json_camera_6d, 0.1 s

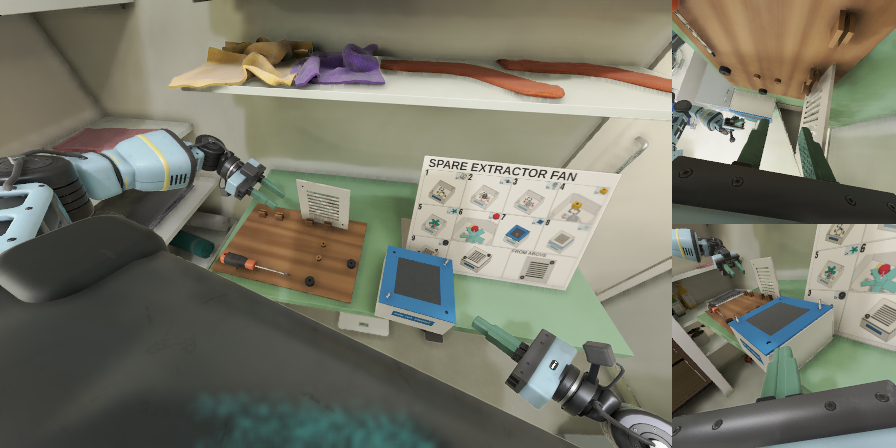R 285 199 442, -58 -40 71, 80 -44 40, 0. L -167 -70 633, 81 56 21, 32 -70 64, 36. Base. Camera 1418, 0 -67 -74
{"right": {"position": [0.285, 0.199, 0.442], "rotation": [-0.156, -0.802, -0.576, 0.803, -0.443, 0.400], "gripper": 0.000}, "left": {"position": [-0.167, -0.070, 0.633], "rotation": [-0.499, 0.448, 0.742, 0.319, -0.701, 0.638], "gripper": 0.036}, "base": [0.000, 0.000, 0.000]}

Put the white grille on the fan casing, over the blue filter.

{"right": {"position": [0.286, 0.199, 0.443], "rotation": [-0.155, -0.803, -0.576, 0.803, -0.442, 0.400], "gripper": 0.000}, "left": {"position": [-0.158, -0.087, 0.648], "rotation": [-0.499, 0.447, 0.742, 0.319, -0.702, 0.637], "gripper": 0.036}, "base": [0.000, 0.000, 0.000]}
